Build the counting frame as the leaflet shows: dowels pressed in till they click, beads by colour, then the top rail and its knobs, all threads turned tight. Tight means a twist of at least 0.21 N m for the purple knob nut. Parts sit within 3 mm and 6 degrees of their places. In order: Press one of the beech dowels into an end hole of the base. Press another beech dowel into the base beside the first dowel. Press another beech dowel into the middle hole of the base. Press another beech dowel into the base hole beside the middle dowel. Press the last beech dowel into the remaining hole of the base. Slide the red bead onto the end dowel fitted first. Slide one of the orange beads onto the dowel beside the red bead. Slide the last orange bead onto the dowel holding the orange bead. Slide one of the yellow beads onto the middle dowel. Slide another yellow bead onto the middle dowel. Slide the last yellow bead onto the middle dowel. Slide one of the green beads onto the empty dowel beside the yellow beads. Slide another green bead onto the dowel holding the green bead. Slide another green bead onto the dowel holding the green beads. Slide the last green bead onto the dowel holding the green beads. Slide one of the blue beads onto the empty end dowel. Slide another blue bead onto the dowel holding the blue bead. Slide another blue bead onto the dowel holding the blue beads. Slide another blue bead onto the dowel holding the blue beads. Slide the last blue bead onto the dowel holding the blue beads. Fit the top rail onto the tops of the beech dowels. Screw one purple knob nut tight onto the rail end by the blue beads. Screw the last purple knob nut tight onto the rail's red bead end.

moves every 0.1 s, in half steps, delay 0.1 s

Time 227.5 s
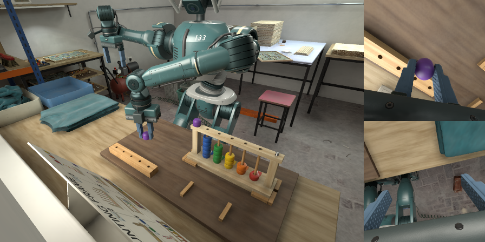C532 R420567494501600501421500562110e406539562 L472608395500600499599499487027e543531383

L581474463500450500500
L583474462500450500500
L583474462500450500500
L583474460502450500500
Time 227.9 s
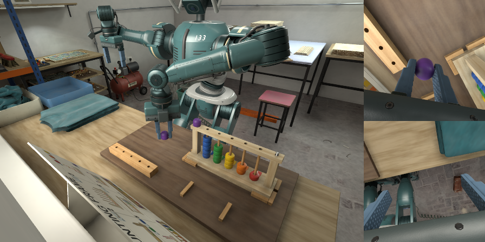C532 R420567494501600501421500562110e406539562 L490602387500600499597501524027e562527381

L583474460501450498500
L581476463500452498500
L581474463500452498500e586494515
L583474462500450500500e584496520
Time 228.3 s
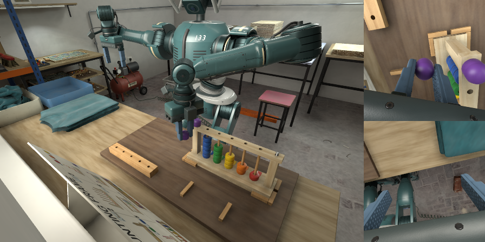C532 R420567494501600501421500562110e406539562 L507597379500600499582500557027e581527382

L583474462500450500500
L581474463500450498500
L581474463500450498500
L583474460500450498500
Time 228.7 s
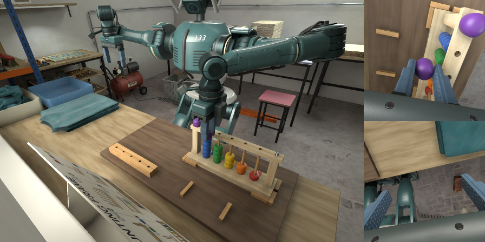C532 R420567494501600501421500562110e406539562 L523592372500600500559500581027e594528386

L583474460500452500500
L583474462500452500500
L583476462500450498500
L583478460500450498500
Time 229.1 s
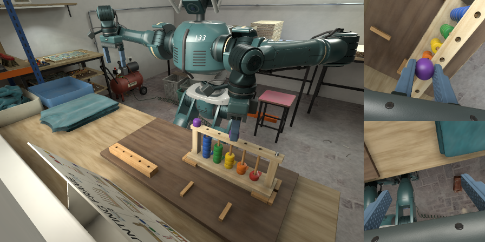C532 R420567494501600501421500562110e406539562 L541586365500600500527500596027e609534393

L583482460500450500500
L581488463500450500500
L574504467500456498500
L561520472500464498500
